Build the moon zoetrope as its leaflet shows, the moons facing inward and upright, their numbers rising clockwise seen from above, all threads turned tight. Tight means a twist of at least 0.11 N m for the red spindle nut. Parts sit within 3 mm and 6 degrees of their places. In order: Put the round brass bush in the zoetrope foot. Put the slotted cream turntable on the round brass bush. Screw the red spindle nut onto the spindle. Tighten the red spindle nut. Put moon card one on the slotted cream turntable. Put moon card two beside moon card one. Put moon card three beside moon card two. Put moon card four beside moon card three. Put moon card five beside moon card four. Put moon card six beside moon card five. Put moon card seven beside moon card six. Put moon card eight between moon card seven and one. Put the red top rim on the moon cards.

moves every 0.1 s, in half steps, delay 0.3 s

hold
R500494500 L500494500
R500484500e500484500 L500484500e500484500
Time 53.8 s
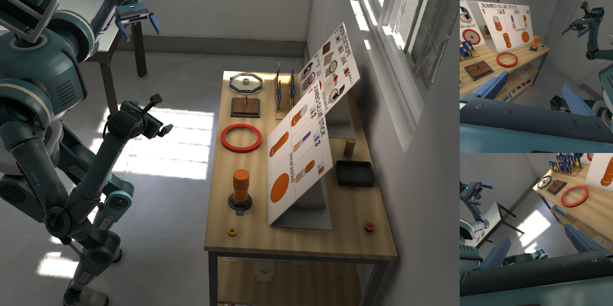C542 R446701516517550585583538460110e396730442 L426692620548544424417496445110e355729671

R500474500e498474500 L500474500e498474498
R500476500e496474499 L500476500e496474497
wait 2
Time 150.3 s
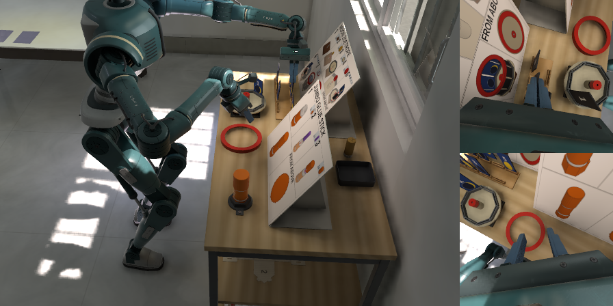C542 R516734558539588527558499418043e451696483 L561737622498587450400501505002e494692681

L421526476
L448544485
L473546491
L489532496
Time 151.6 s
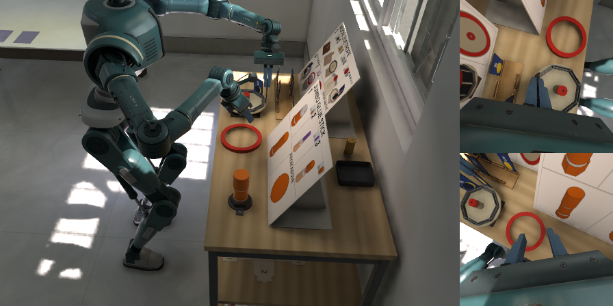C542 R516734558539588527558499418043e451696483 L537741616498586450400501505002e486699697

L498508500
L500510500
L500512500
L500512500
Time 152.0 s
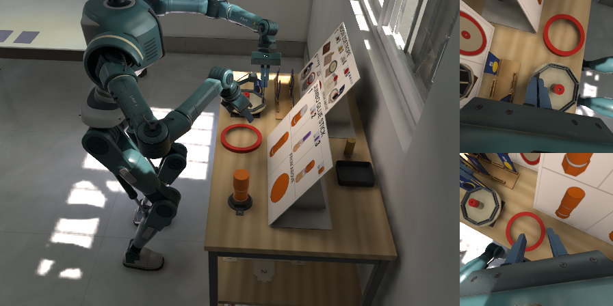C542 R516734558539588527558499418043e451696483 L536742616498586450400501506002e486699699

L502510500500498500500
L501506508500484498500
L501502518501466496500
L499500528501450496500
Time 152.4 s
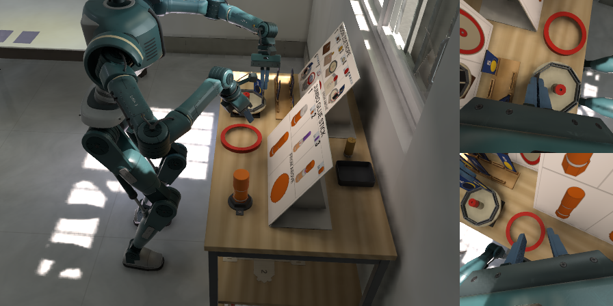C542 R516734558539588527558499418043e451696483 L536745616498586450400501505002e486700698

L496502534501440496500
L490502535503436494500
L488500532503438494500
L487500526503444496500
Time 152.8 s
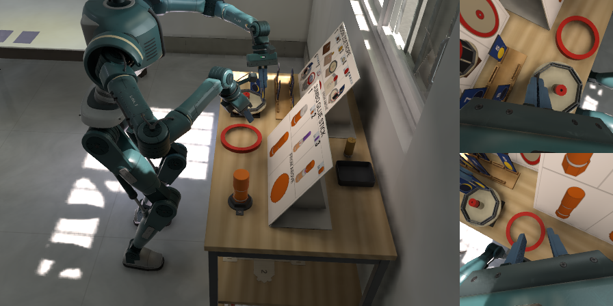C542 R516734558539588527558499418043e451696483 L535745621513586451403503478002e482700704

L488500522502454498500
L494502513500472498500
hold
hold
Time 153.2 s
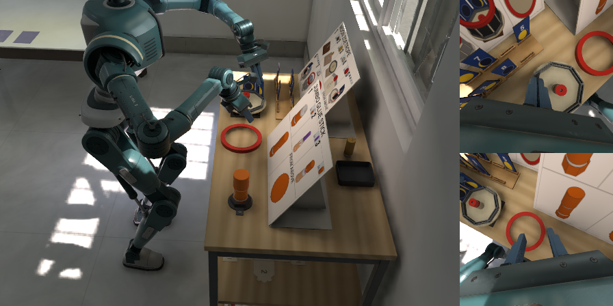C542 R516734558539588527558499418043e451696483 L532745627535586463421506440002e477700712

L502500500
L502500500502498500512
hold
hold
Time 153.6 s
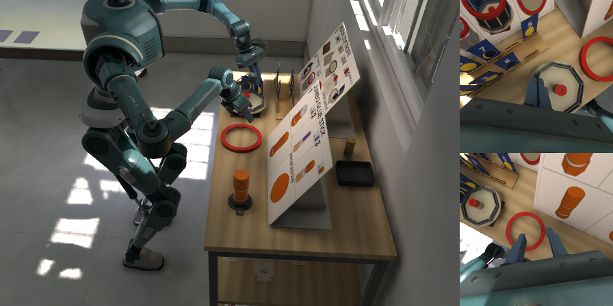C542 R516734558539588527558499418043e451696483 L532745628537586466426506434002e476700713

hold
L498496500500500498510
L500472500500502500500
L505446505500506500500
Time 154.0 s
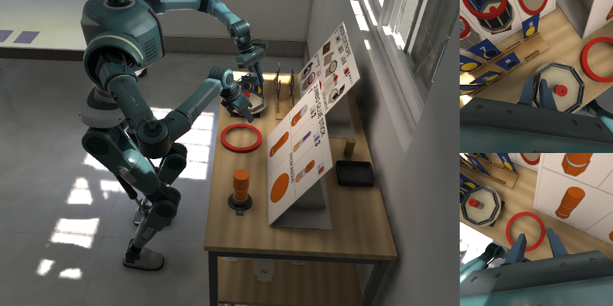C542 R516734558539588527558499418043e451696483 L532745628537586467426506433014e476700712

L523450520500524502500
L541476542497546506500
L555504554497558508500
L557520557497562508500
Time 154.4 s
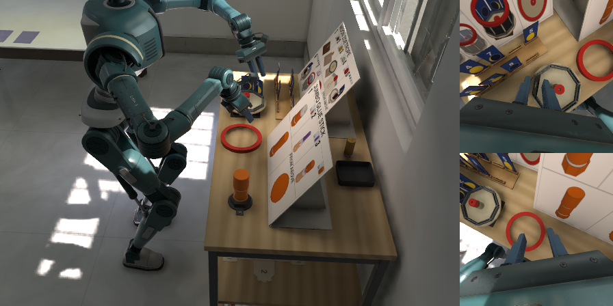C542 R516734558539588527558499418043e451696483 L533738629537586465423507436024e477698713

L553530554497562506500
L552534554497558504500
L541540546497548504500
L530542536498536502500
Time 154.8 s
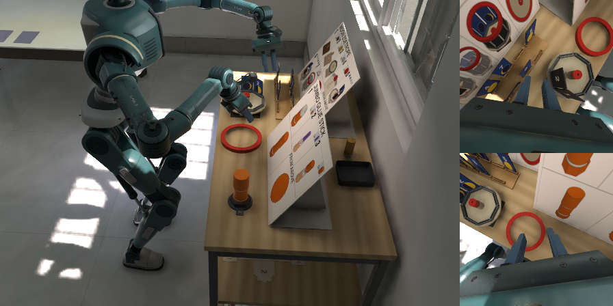C542 R516734558539588527558499418043e451696483 L544739640515587453404502472024e477696713

L517546521500520500500
L507546507
L502532500
hold
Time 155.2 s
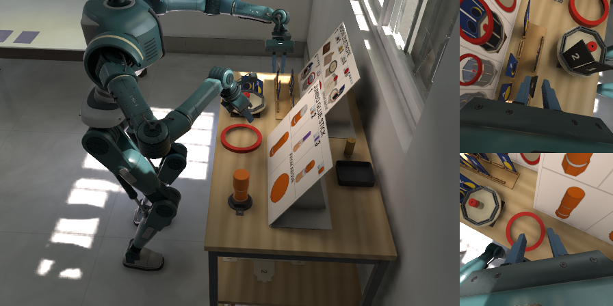C542 R516734558539588527558499418043e451696483 L553748649498586449400500503024e483698704

hold
hold
L500500502500500500476
hold
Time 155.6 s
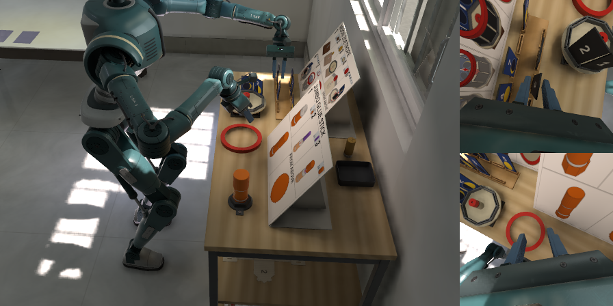C542 R516734558539588527558499418043e451696483 L553753649498587450400500504024e484701701

L500500500
hold
hold
hold
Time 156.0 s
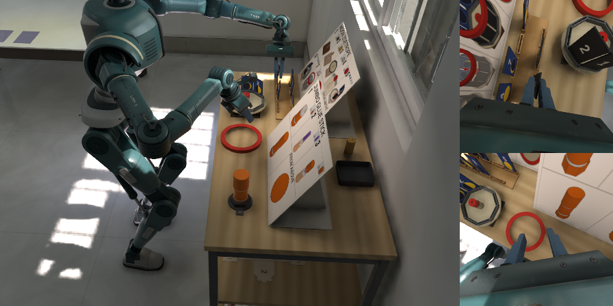C542 R516734558539588527558499418043e451696483 L553753650498587450400500504005e484701702

L497488493
L493460481
L482446454
L466454417
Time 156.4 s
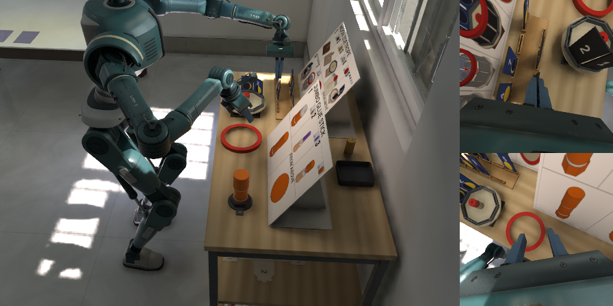C542 R516734558539588527558499418043e451696483 L553753649498587450400500504002e484700702

L457474397
L455484388
L459488399500500500500
L467492421
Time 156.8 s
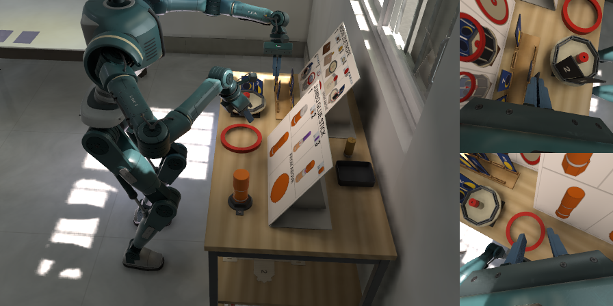C542 R516734558539588527558499418043e451696483 L548744637498587450400500504002e484698702

L479494448
L492496476
L497498493
hold
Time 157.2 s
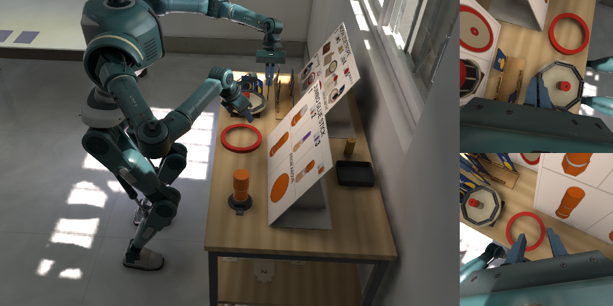C542 R516734558539588527558499418043e451696483 L539742617498587450400500505002e487699696

hold
L491500503498502498500
L481500503496502497500
L481502503
L489504502
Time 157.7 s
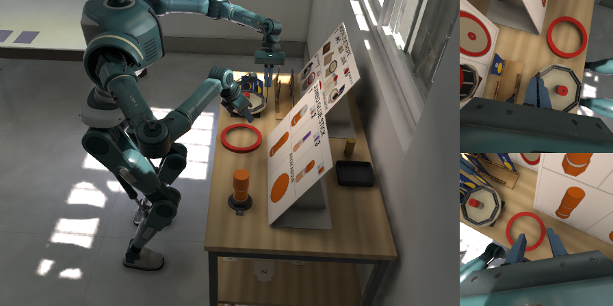C542 R516734558539588527558499418043e451696483 L538741616498586450400500505002e487699697

L496508499
L500508500
L500510500
L500512500
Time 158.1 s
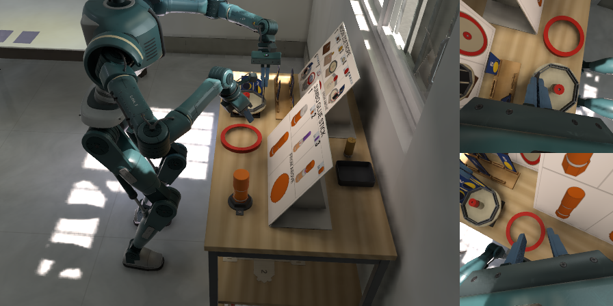C542 R516734558539588527558499418043e451696483 L536742616498586448400501505002e485700699

L500512500
L500510502500498500500
L500506510500482498500
L500504520501464496500
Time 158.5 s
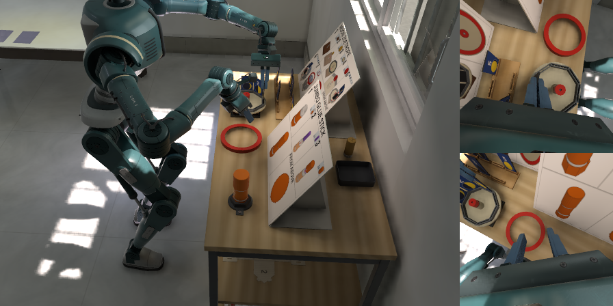C542 R516734558539588527558499418043e451696483 L536744616498586448400501505002e485701699

L499502530501450496500e473490548
L496502534501442494500
L492500535503438494500
L488500532503436494500
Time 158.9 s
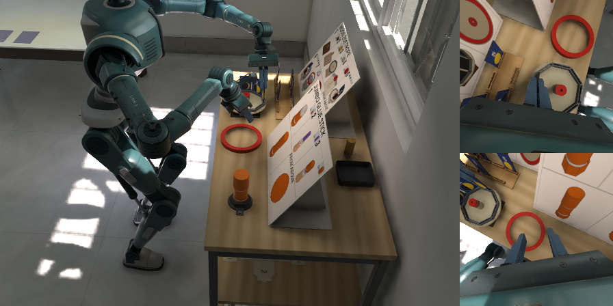C542 R516734558539588527558499418043e451696483 L535745619509586449401503488002e483701703

L487500528503444496500
L488500520502456498500
L494500511502474498500
hold
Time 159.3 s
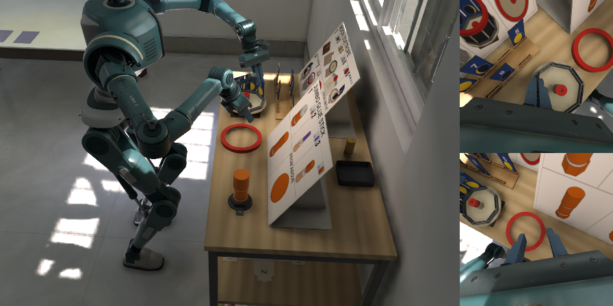C542 R516734558539588527558499418043e451696483 L532745627534585461418506442002e476699713

L502502502500498500500
hold
L502502500500498500512
hold
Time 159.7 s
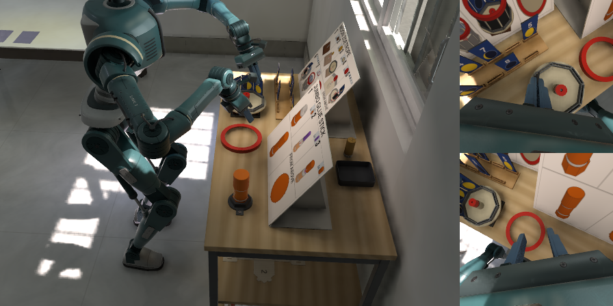C542 R516734558539588527558499418043e451696483 L531745628539586465425507434002e476699713

hold
hold
L500492500500502498510
L502462502500502500500
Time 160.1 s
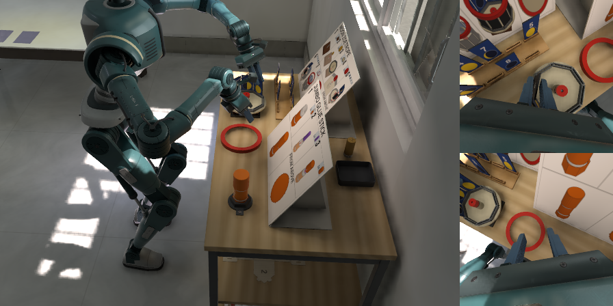C542 R516734558539588527558499418043e451696483 L532745628539586466426506433014e476700713

L509432508500506502500
L539444531499526504500
L571472557499546506500
L587492570499554506500
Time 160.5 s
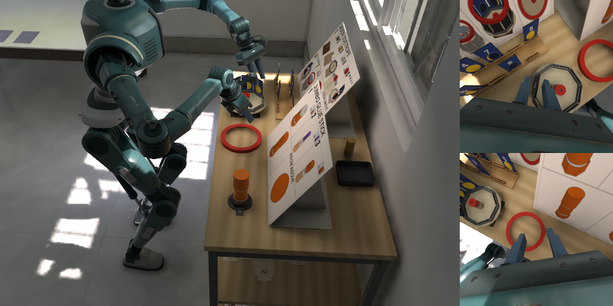C542 R516734558539588527558499418043e451696483 L532740628538585465425506434024e476698714

L588500568499556506500
L577502560499550504500
L564500552497542504500
L558502549497538504500
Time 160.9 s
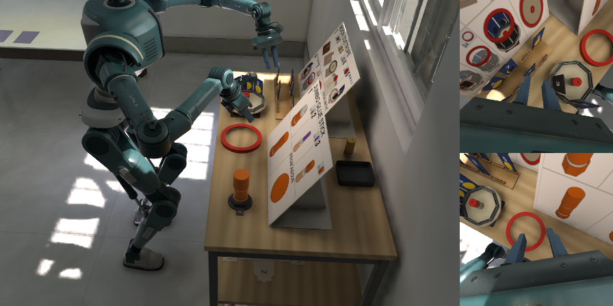C542 R516734558539588527558499418043e451696483 L547734640523587456408504460024e477694714

L548508541500532502500
L535512531502524500500
L528516525502518500500
L526518523500516500500
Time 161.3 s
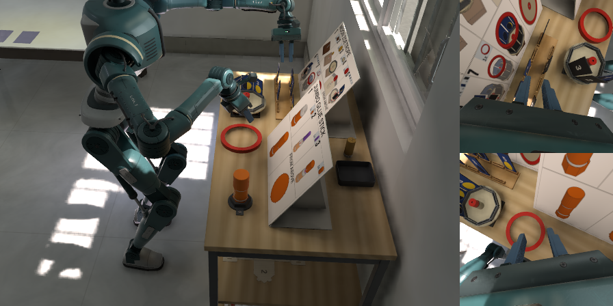C542 R516734558539588527558499418043e451696483 L561735652505586450400500490024e485693702

L516538515500510500500
L505562507
L501572504
L500564500
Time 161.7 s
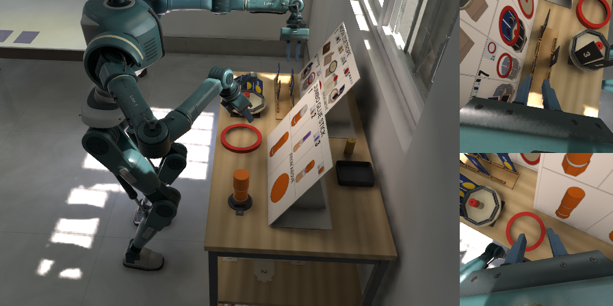C542 R516734558539588527558499418043e451696483 L567739657498586449400500504024e493689687

L498540498
L498516502
hold
hold
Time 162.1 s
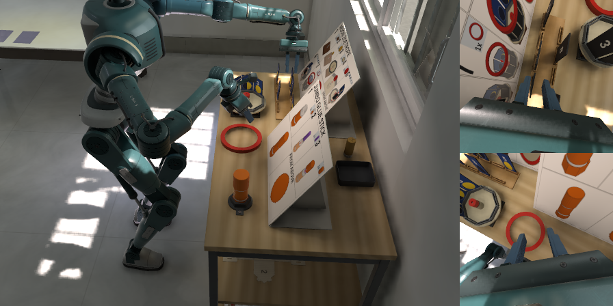C542 R516734558539588527558499418043e451696483 L567753657498586450400500505024e494693677

hold
hold
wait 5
B502500500
B507500500
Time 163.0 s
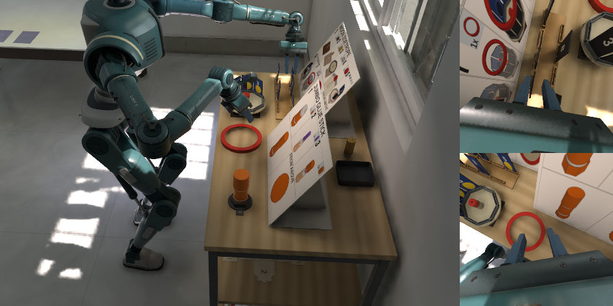C542 R516734558539588527558499418043e451696483 L567753657498587450400500504024e494694677

B511500500
B510500500
hold
hold
hold
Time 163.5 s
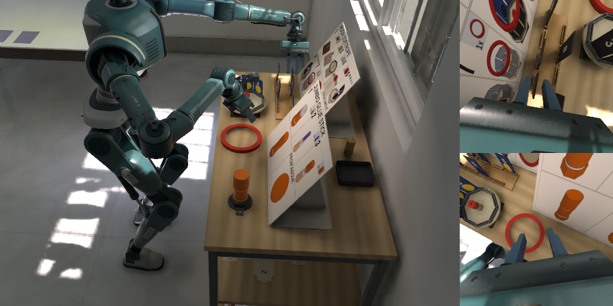C542 R518734558539588527558499418043e453696483 L569753657498587450400500504024e497694677

hold
hold
hold
L494500501
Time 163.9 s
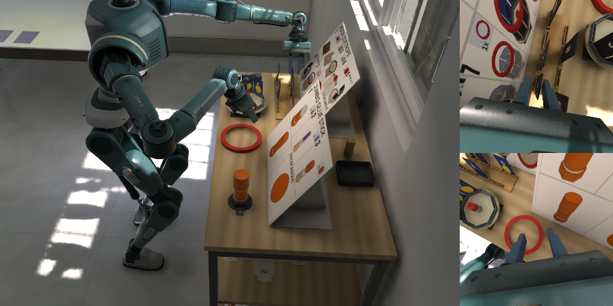C542 R519734558539588527558499418043e455696483 L570753657498587450400500504024e498694677

L484502501500500500476
L481502503
hold
hold
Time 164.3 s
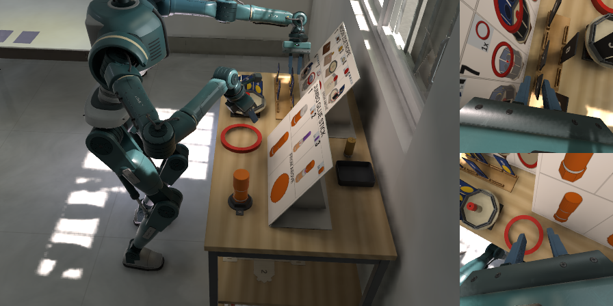C542 R520734558539588527558499418043e454696483 L570753657498587450400500504024e497694680

hold
hold
L500496500
L504466501
